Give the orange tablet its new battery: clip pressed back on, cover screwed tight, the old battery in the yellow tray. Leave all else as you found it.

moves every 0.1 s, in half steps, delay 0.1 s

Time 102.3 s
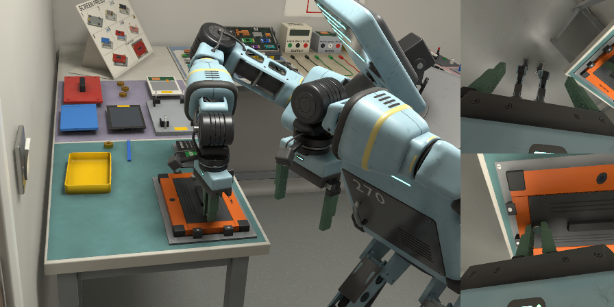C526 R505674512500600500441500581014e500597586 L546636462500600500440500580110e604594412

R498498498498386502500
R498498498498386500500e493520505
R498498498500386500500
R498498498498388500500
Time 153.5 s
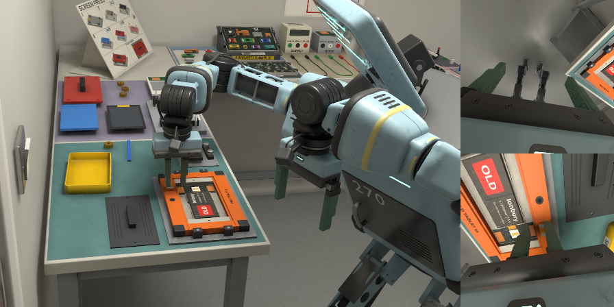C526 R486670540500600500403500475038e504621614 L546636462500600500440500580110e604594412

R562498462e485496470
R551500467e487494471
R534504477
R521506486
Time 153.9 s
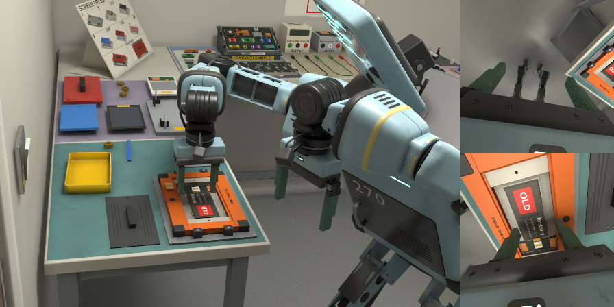C526 R499670532500600501403500475066e501620608 L546637462500600500440500580110e604594412

hold
R502502498
hold
R500500500
R500502500
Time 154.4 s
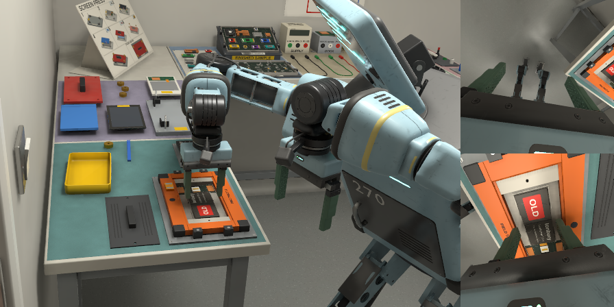C526 R501671531500600500403500475066e500620607 L546636462500600500440500580110e604594412

R500514500
R498528500500502500500
R498530500
R500526500
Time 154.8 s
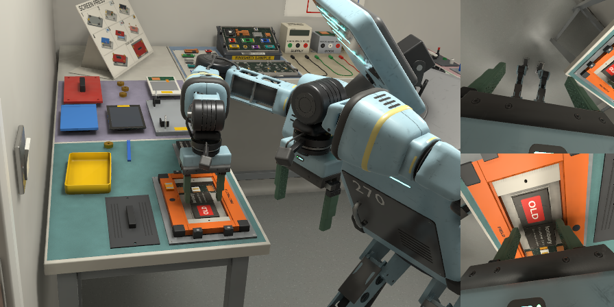C526 R500676531500600500403500476066e500621607 L546636462500600500440500580110e604594412

R502518500
R500508500
hold
hold
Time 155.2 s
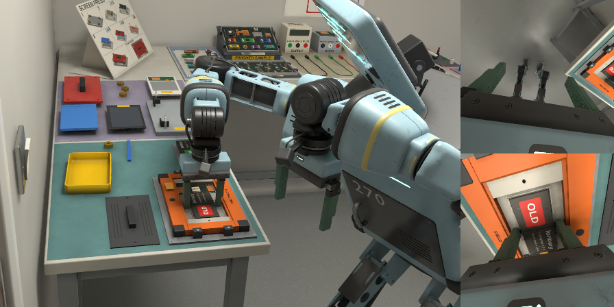C526 R500678531500600500403500476066e500622608 L546636462500600500440500580110e604594412

R500502500500500500488
hold
R500500500
hold
hold
R500498500500500500495
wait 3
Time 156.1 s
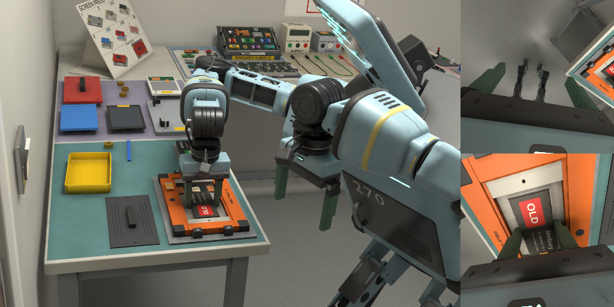C526 R500678531500600500403501476058e500622607 L546636462500600500440500580110e604594412

R500484500
R496466502
R475456510
R450456521
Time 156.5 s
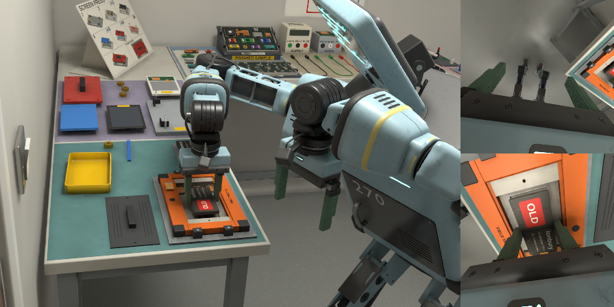C526 R498672531500600500403500476058e501620608 L546636462500600500440500580110e604594412

R422466533500502500500
R402476539e508508519
R393484544500502502500
R391490546
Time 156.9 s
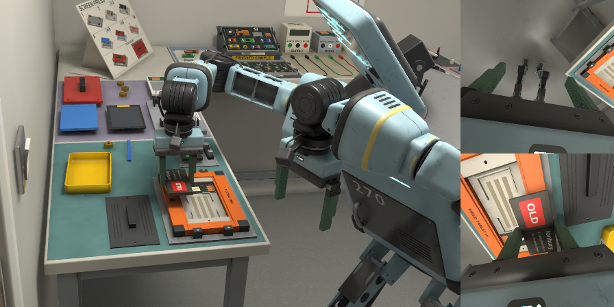C526 R478666540501600500403501477058e503620612 L546636462500600500440500580110e604594412

R391494544502502502500
R389498543502504502500
R389500543
R389502545500502502500e485506472
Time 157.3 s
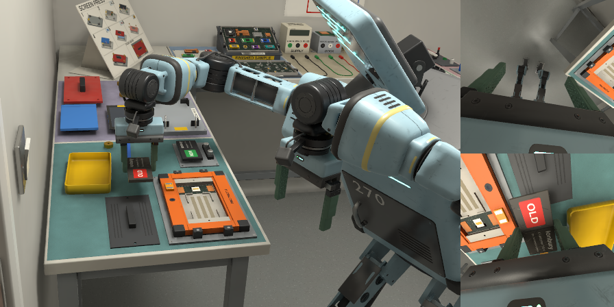C526 R454665550501600500402501479058e502620610 L546636462500600500440500580110e604594412

R393506544500502502500
R400512540
R414512534502502502500
R431516527
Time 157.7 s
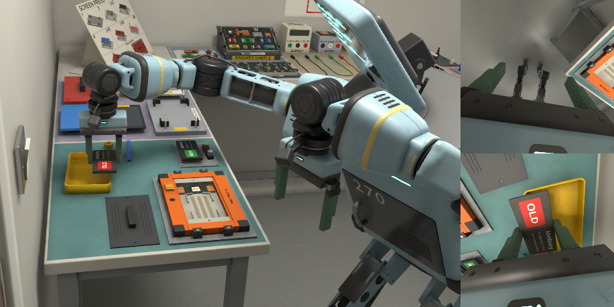C526 R433667559501600500402501481058e497620600 L546637462500600500440500580110e604594412

R452520517500502502500
R473522509
R488516503
hold
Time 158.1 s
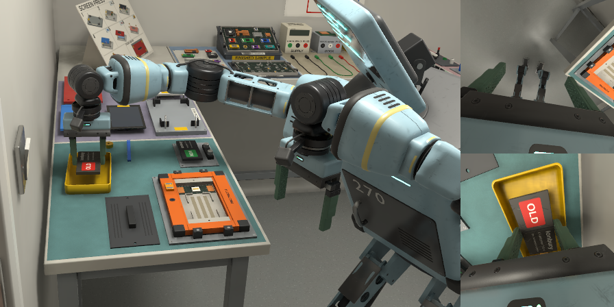C526 R426671562500600500402500482058e496621595 L546636462500600500440500580110e604594412

hold
hold
R502516498502502500500
R504534498
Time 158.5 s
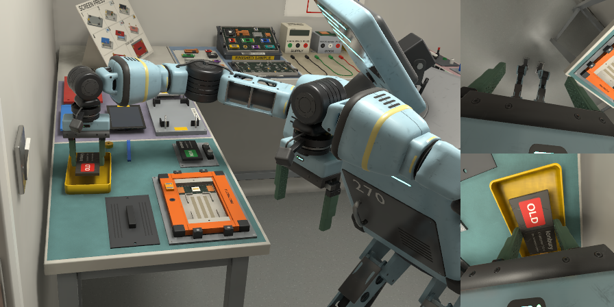C526 R426672561500600500402500482058e495622595 L546636462500600500440500580110e604594412

R504538498
R502532498
R500520500
R500508500
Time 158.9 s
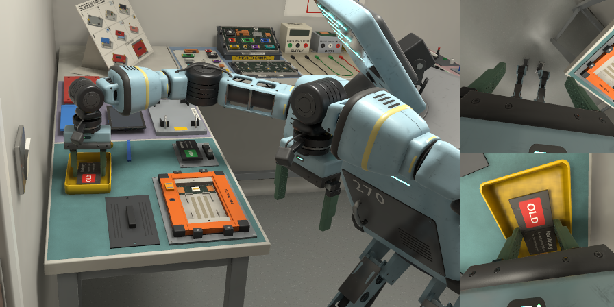C526 R426679561500600501402500482058e495624595 L546636462500600500440500580110e604594412

R500502500
hold
hold
R500500500
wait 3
R500500500500500500510
R500500500500500500507
hold
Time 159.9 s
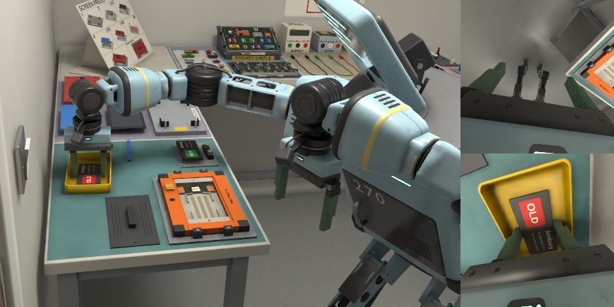C526 R426679561500600501402500482067e495624595 L546636462500600500440500580110e604594412

hold
R500496500
R500482500
R504468502
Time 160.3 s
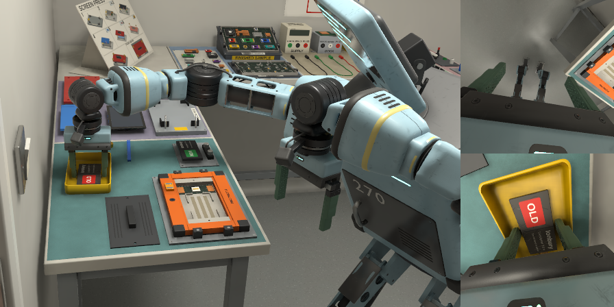C526 R426678561500600501402500482065e496624595 L546636462500600500440500580110e604594412

R515454510
R534450523
R558458542500498500500
R581472556
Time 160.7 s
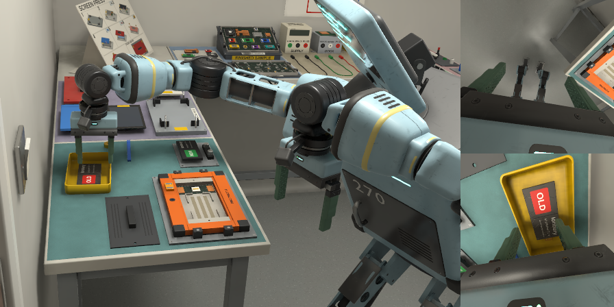C526 R434668566500600501402500482065e500620606 L546636462500600500440500580110e604594412

R592482565500498498500
R598488568500498498500
R600494568500498498500
R602498570500496498500
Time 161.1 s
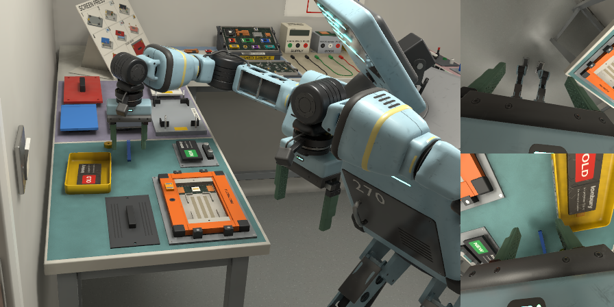C526 R455665581500600501402500480065e514624628 L546636462500600500440500580110e604594412

R602500570
R598502568500498500500e582542568
R588506561500498500500e579534556
R579510554500498498500
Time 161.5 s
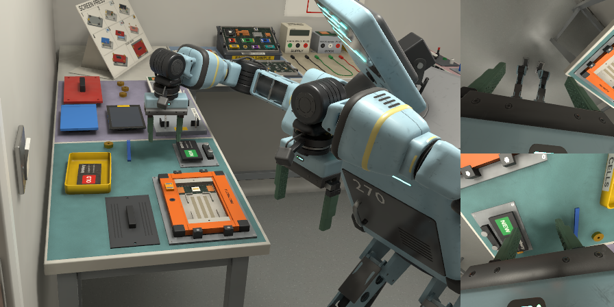C526 R476666595499600501402499478065e532633644 L546636462500600500440500580110e604594412

R566512547
R551516537500496498500
R532520523
R517520512
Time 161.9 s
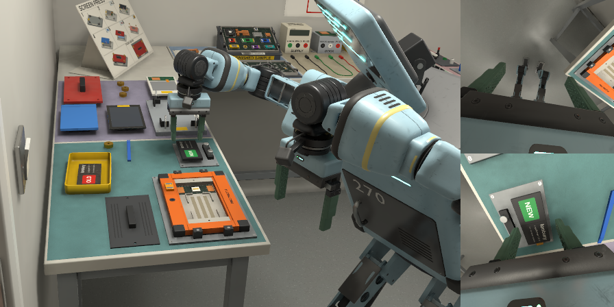C526 R487669603500600500403500476065e544639649 L546636462500600500440500580110e604594412

hold
R502504500
hold
hold
R500514502498500500500
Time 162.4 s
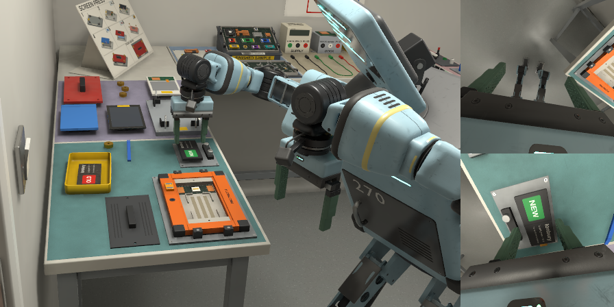C526 R488671603500600501403500476065e545639650 L546636462500600500440500580110e604594412

R498526502498498500500
R500528502
R500524500
R500516500
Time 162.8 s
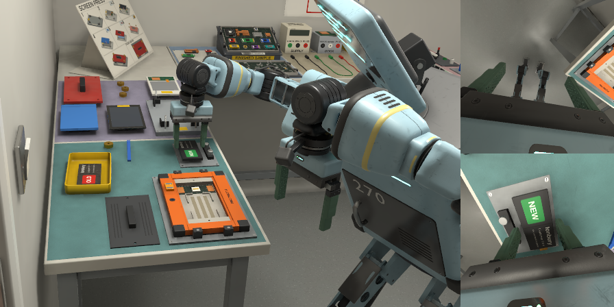C526 R488676604500600500403500475065e547640650 L546636462500600500440500580110e604594412

R500508500
hold
hold
R500500500500500500489
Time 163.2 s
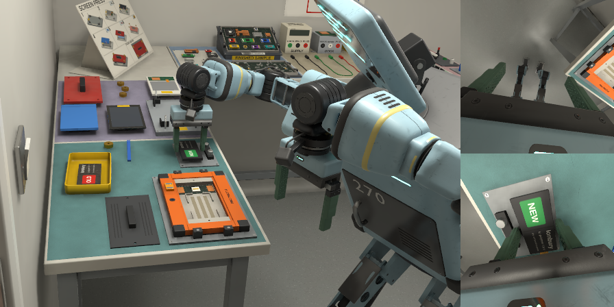C526 R488677604500600500403500475065e547640650 L546636462500600500440500580110e604594412

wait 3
R500500500500500500495
hold
hold
R500484500
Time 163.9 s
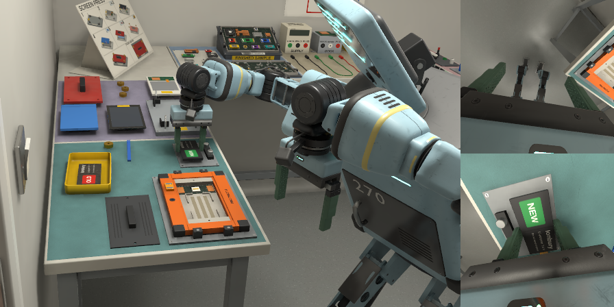C526 R488677604500600500403500475058e547640650 L546636462500600500440500580110e604594412

R500470496
R505462474
R507458448
R512466423500500502500
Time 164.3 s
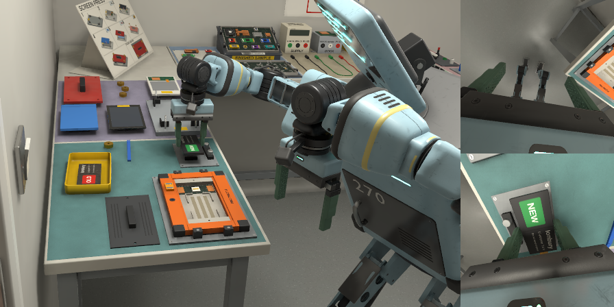C526 R489670598500600500403500475058e542639649 L546636462500600500440500580110e604594412

R516476403502500502500
R519484393502500502500
R519488391500500502500
R519492391
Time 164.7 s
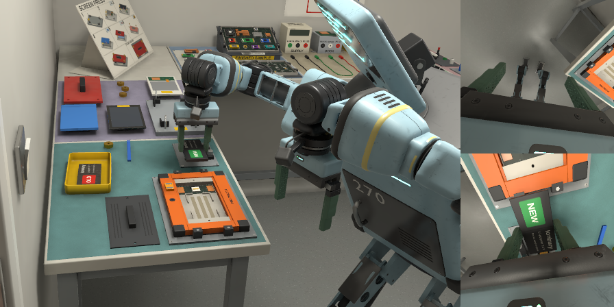C526 R493666575498600501403498476058e528632641 L546636462500600500440500580110e604594412

R519498391500500502500
R519502391
R519504393500500502500e427466421
R518508397500500502500e436470417
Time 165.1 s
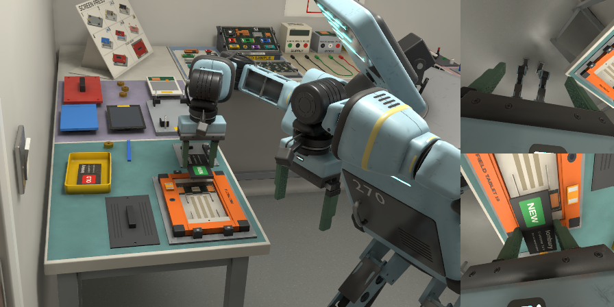C526 R497666552496600502403496476058e512623626 L546636462500600500440500580110e604594412

R518514403500500502500e444474418
R512514419e457480427
R510520437500500502500e468490439
R506524460
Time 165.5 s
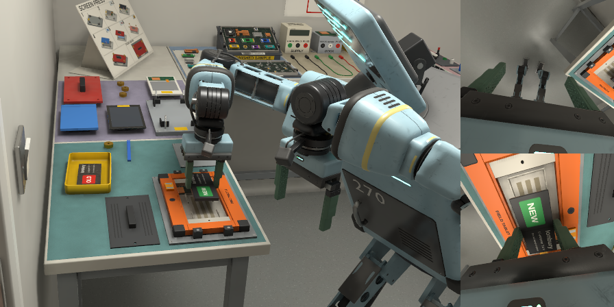C526 R500669534494600503403495476058e501618609 L546636462500600500440500580110e604594412

R502522480500500502500
R501514494
hold
R500500500
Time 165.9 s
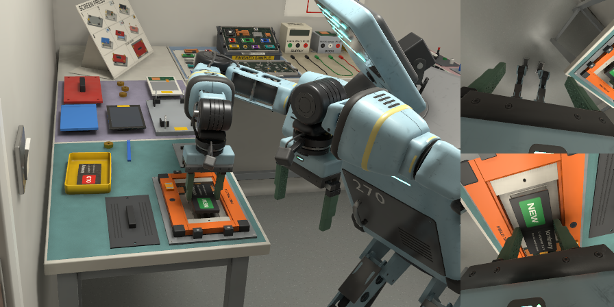C526 R500673531493600503403494476058e500619606 L546636462500600500440500580110e604593412

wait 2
R498508500
R498516498500498502500
R498516498
R500512500
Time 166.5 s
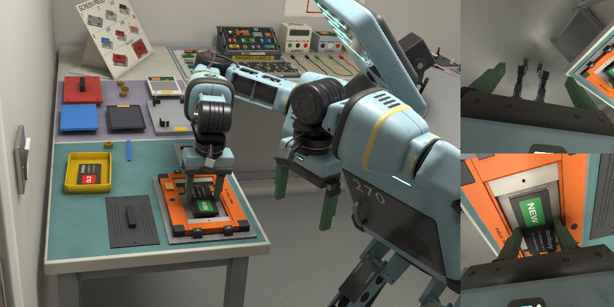C526 R500675531493600503403493475058e500619606 L546636462500600500440500580110e604594412

R504506498
R506502497
R504504498498500496500
R502506498497500492500
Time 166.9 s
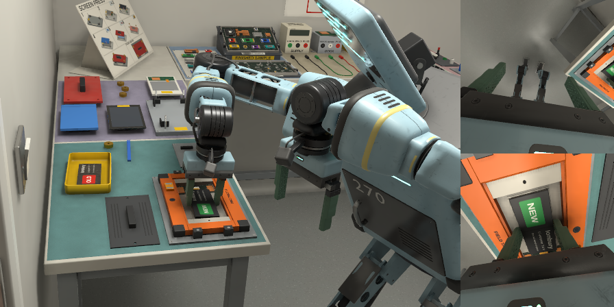C526 R500676531493600503403494475058e500620606 L546636462500600500440500580110e604593412

R500506498495500489500
R500506498495500491500
R498504498
R498502498500498498500
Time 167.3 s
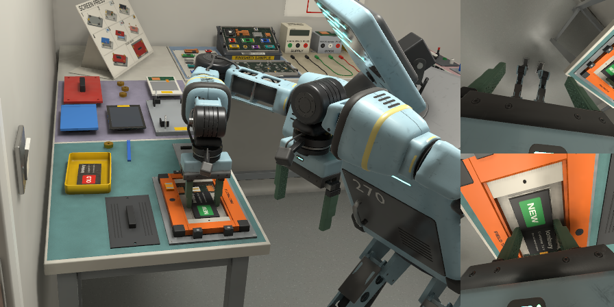C526 R500678531499600500403499476058e500621608 L546636462500600500440500580110e604593412

hold
hold
R500500500500500500500
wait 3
R500500500500500500510
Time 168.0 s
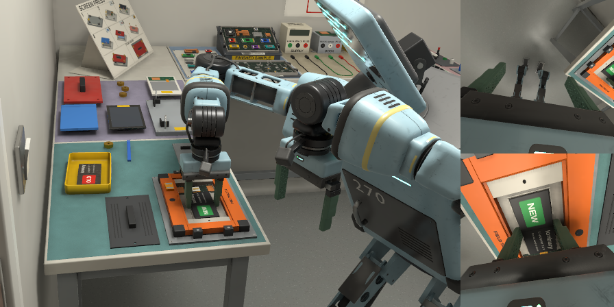C526 R500678531500600500403500475058e500621608 L546636462500600500440500580110e604594412

R500500500500500500507
hold
R500490500
R498476500
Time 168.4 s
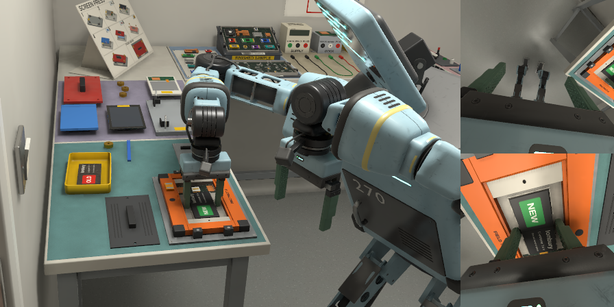C526 R500678531500600500403500475065e500620608 L546636462500600500440500580110e604594412

R485462507
R470456519500500500463
R448464535
R431478545
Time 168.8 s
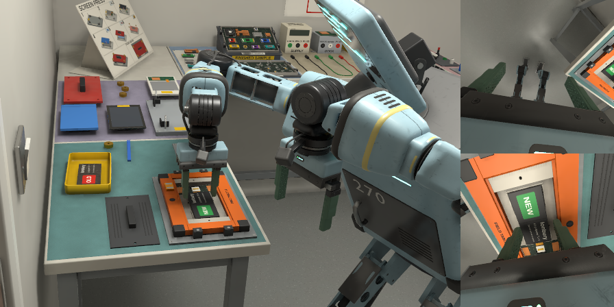C526 R494668535500600500403500475036e503618611 L546636462500600500440500580110e604593412

R429490545
R440494540
R457500528e507512515
R472506517
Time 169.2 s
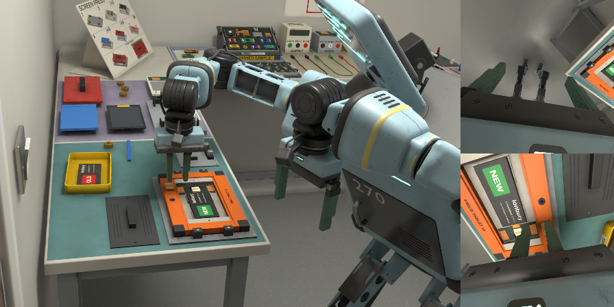C526 R482667543500600500403500475028e505620616 L546636462500600500440500580110e604594412

R485506511
hold
hold
hold
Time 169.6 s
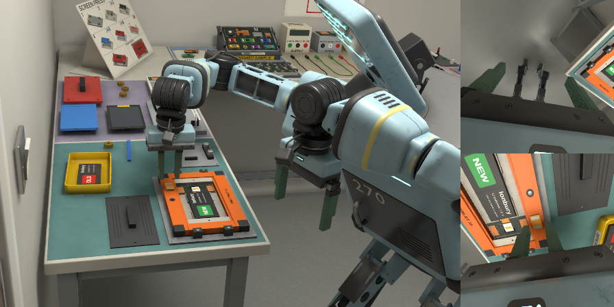C526 R479668545500600500403500475028e505621617 L546636462500600500440500580110e604594412

hold
R502514498
R504528498
R502530500
R500524500
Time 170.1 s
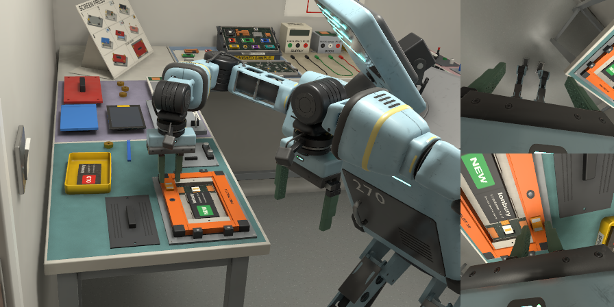C526 R479672544500600500403500475028e505622617 L546636462500600500440500580110e604594412

R500516500
R500510500
hold
hold
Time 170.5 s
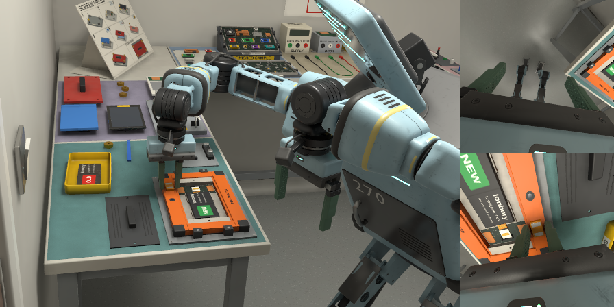C526 R479675544500600500403500475028e505622617 L546636462500600500440500580110e604594412

R500500500502500500472
hold
hold
hold
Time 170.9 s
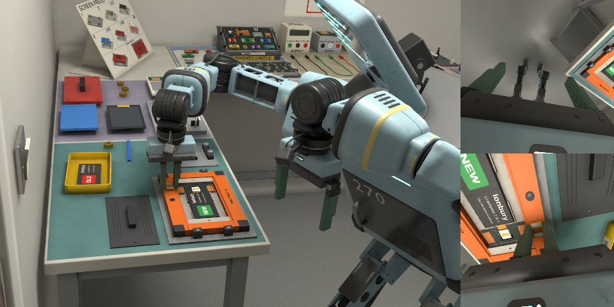C526 R479675545500600501403500475019e505622617 L546636462500600500440500580110e604594412

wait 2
R508492501
R518488504
R535490510
R553496513
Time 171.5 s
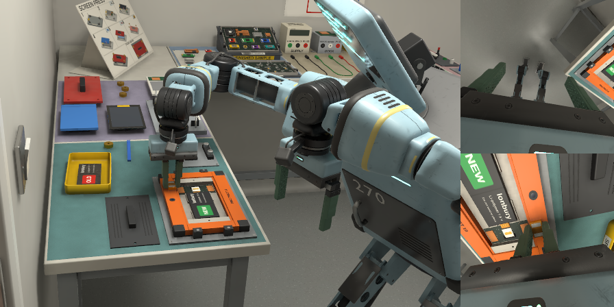C526 R482673545500600501403500475019e506622619 L546636462500600500440500580110e604594412

R559500514
R555502513
R539508510
R522512506500502498500
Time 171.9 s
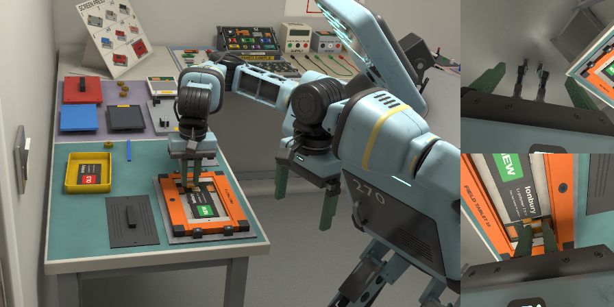C526 R494673548499600501403499475019e510623623 L546636462500600500440500580110e604594412

R510508501
hold
R500500500
hold
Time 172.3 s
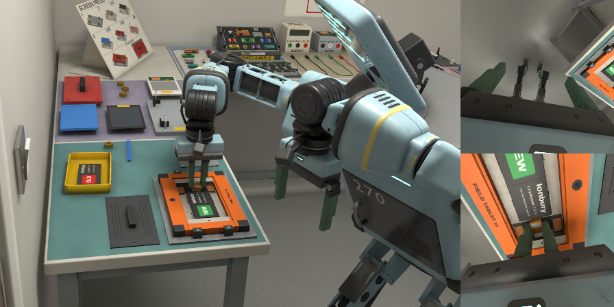C526 R496675548500600501403500476019e510623624 L546636462500600500440500580110e604594412

hold
R498504500
R498508502
R500510502
R500510500
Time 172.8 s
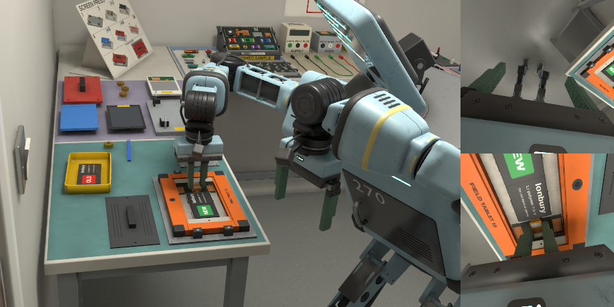C526 R496676549500600501403500476019e510624624 L546636462500600500440500580110e604594412

R500510500
R500512500
R500512500
R500518500
